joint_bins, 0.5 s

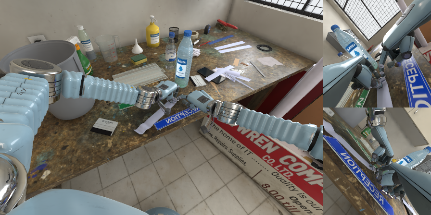R joints 60 43 -79 92 19 -24 45, 582 24 916, 26 -2 -97, 62 77 15, 0, tips 35 119 86, 32 166 127, 6 62 69, -9 58 63, -21 58 57. L joints 61 57 -86 100 1 -37 93, 605 118 929, 17 -6 -98, -94 29 -18, 0, tips 17 -72 125, 16 -109 128, 7 -69 81, -10 -63 72, -21 -61 62. Torso joints 479. Head 17 49. Camera 101 23 1435, 63 20 -75, 30 -96 0

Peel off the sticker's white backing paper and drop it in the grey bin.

128 128 128 128 128 128 128 0 128 128 128 128 128 128 128 128 128 128 128 128 128 128 128 150 126 111 122 170 132 110 0 128 128 128 128 128 128 128 128 128 128 128 128 128 128 128 128 128 128
